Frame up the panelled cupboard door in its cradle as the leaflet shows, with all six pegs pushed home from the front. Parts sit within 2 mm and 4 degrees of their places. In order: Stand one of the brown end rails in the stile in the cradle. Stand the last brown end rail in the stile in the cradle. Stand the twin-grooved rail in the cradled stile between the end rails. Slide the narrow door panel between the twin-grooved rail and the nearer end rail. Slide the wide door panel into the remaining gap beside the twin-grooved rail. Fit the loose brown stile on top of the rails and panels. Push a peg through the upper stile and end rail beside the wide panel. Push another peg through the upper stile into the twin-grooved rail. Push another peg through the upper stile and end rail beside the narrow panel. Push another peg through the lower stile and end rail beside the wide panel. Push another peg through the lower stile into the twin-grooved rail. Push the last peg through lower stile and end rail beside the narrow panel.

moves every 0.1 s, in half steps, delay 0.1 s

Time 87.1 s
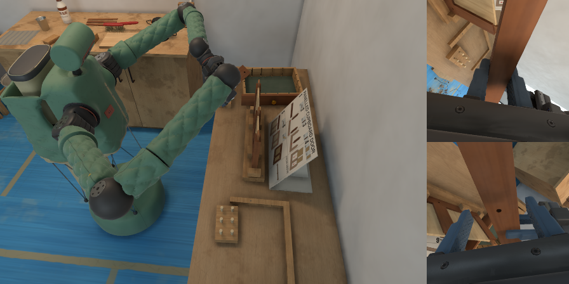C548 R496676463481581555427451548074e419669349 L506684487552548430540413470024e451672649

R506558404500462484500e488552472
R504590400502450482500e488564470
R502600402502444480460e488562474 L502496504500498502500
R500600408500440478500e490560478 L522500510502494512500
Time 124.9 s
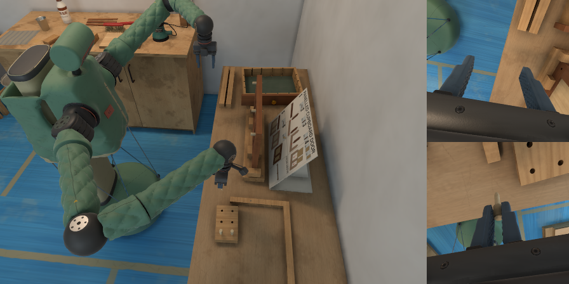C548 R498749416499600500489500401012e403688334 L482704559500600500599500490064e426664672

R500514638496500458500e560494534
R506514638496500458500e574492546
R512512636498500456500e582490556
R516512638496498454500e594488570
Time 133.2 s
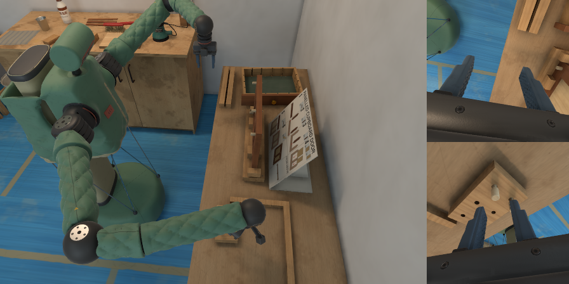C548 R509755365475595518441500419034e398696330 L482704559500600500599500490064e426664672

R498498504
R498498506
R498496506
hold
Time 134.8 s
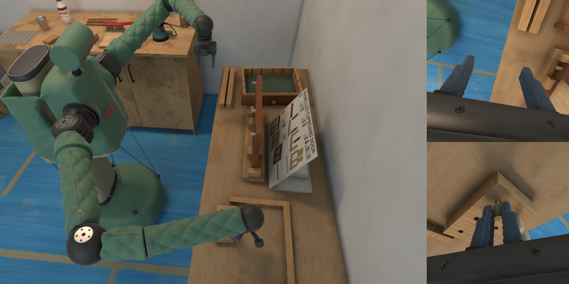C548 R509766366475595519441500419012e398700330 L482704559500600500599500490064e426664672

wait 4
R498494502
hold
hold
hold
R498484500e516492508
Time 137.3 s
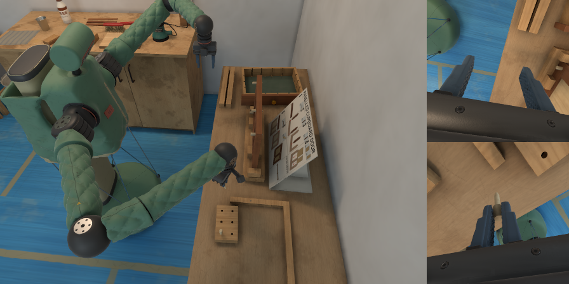C548 R502753420507600504450507414012e403691334 L482704559500600500599500490064e426664672

R516516626476482436500e560494534
R522514624476482434500e576494548
R528514624476480432500
R536512620476480434500
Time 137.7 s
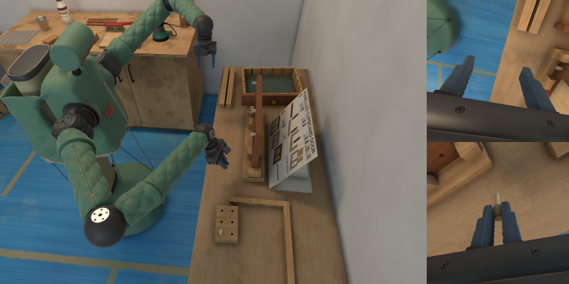C548 R506756446551586491466510406012e417690342 L482704560500600500599500490064e426664672

R544512620476482434500
R550510622476484436500e620522600
R550508616478484442500
R550506602480486450500
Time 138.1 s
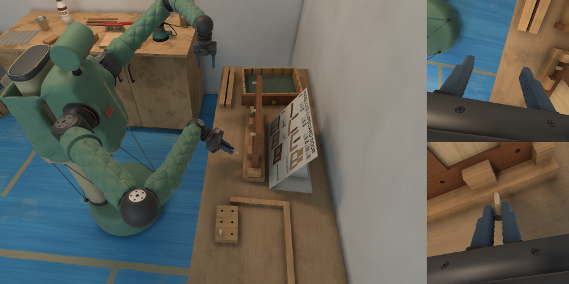C548 R516759470583554488482506402012e439693360 L482704560500600500599500490064e426664672

R548506584484490460500
R548502562490492470500
R544502542492494478500e542514554
R528498516
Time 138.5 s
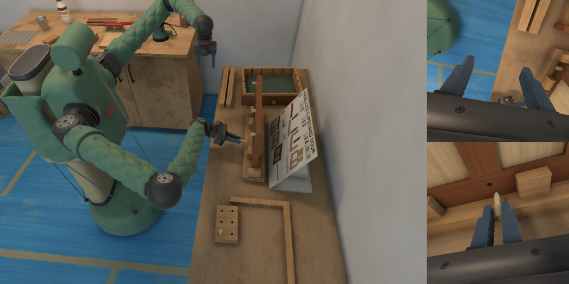C548 R525760483593535489488501401012e449697372 L482704560500600500599500490064e426664672

hold
R500498496500500500500
hold
hold
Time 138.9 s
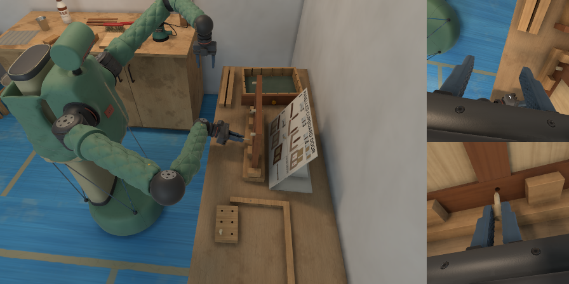C548 R527761485594531490489500401012e452697375 L482704560500600500599500490064e426663672

R502498496500498502500
R506498494500498504500
R508498494
R508498496
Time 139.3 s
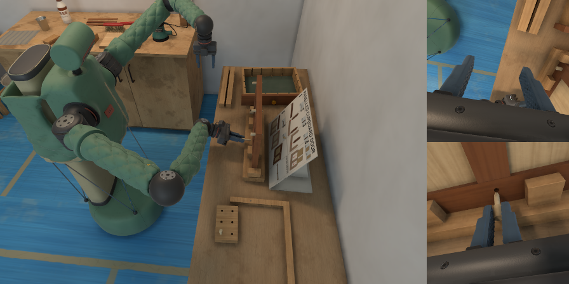C548 R528761484594533491490499400012e451697375 L482704560500600500599500490064e426663672

R508498498
R512496498
R516496498
R518496496
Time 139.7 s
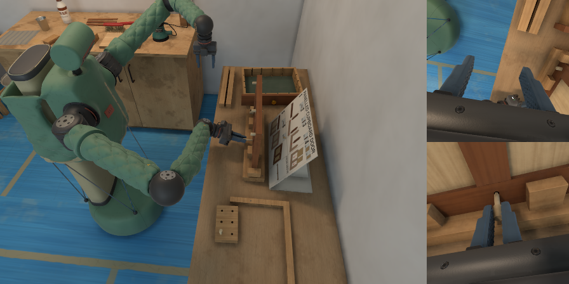C548 R531761484594533490490499400012e451697375 L482704560500600500599500490064e426663672

R522498496
R524498496
R526498496
R524496496
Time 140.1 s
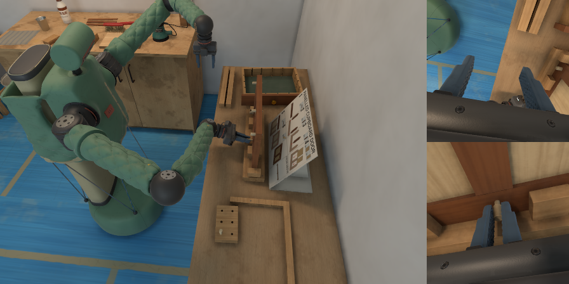C548 R537761484594533490490499400012e452697376 L482704560500600500599500490064e426663672

R514496496
hold
hold
hold
R504496498500500498516
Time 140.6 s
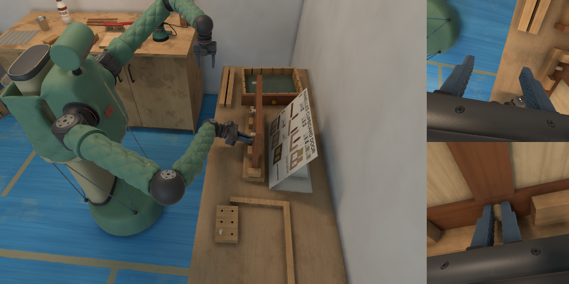C548 R538761483594534491490499400012e452697376 L482704560500600500599500490064e426663672

hold
hold
R504498496
R504498496
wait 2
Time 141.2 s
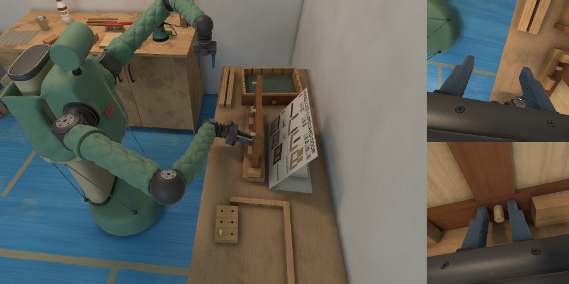C548 R538761483594533490490499401028e452697376 L482704560500600500599500490064e426663672

R476498500
R448498496502500502500e494500492
R436496468502500510500
R444490432502500518500
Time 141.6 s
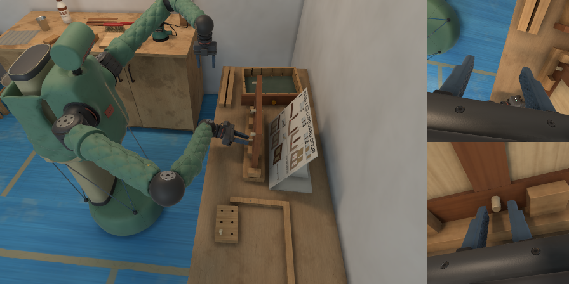C548 R530761482593536490490500401028e450696372 L482704560500600500599500490064e426663672

R454488398504500530500
R462490380504500538500e406468402
R468490372504500544500e398462406
R468490370504500550500e394462412
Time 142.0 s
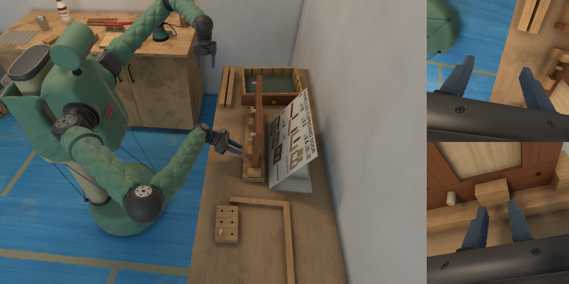C548 R522759459581557492490500401028e430690352 L482704560500600500599500490064e426663672

R468490374506500552500
R468488376506500554506
R464488370506502558500
R464488372506502558500
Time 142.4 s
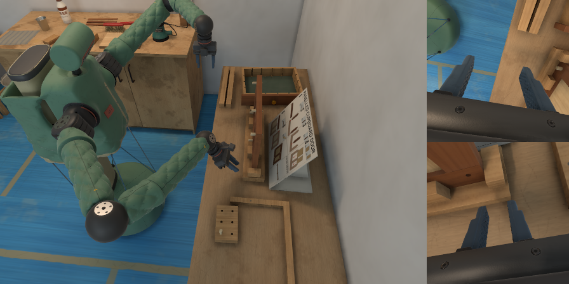C548 R517758436559581494490500400028e414686341 L482704560500600500599500490064e426664672

R464488376506500556500e450494474
R464486376504500556500
R462484378504500556500
R462484374504500556500e486506492
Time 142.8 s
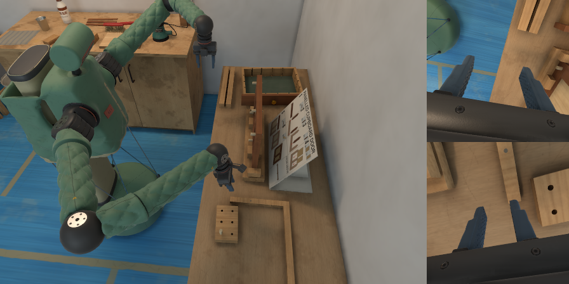C548 R509755407519598499490501401034e398685332 L482704559500600500599500490064e426664672

R462484374504500554500e492500496
R464484374502500550500
R466488386502500542500
R470492394500500536500e510502504
